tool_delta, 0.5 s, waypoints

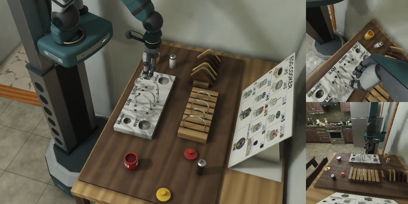R -28 899 981, -19 80 -57, 25 60 76, 16, tips 15 31 124, 21 62 125, 4 62 125. Base. Camera 1066, 0 73 68, 100 0 0

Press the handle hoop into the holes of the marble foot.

R500498505500500500484t500508500i500489500m500489500 B500500500
